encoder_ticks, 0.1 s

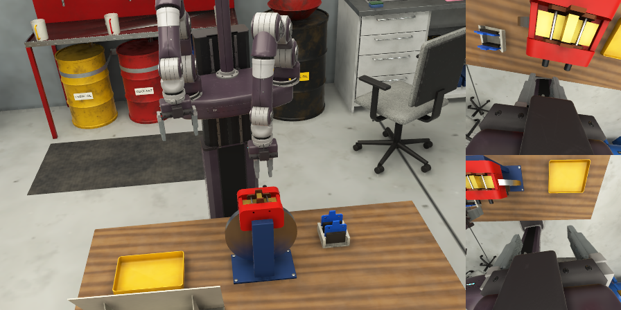R joints 12 2 14 126 0 39 -12, 331 -249 506, 0 0 -100, 0 -100 0, 94. L joints -29 39 18 106 -1 17 20, 383 14 326, 1 0 -100, -16 -99 0, 33. Torso joints 933. Base. Camera 1743 -353 1311, -83 16 -54, 23 97 -6
2188,2065,2204,3481,2048,2490,1908,94,1724,2491,2249,3257,2042,2240,2272,33,933,0,0,2048

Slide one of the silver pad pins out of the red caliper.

2188,2067,2204,3480,2048,2490,1908,94,1725,2501,2250,3249,2042,2237,2271,33,933,0,0,2048
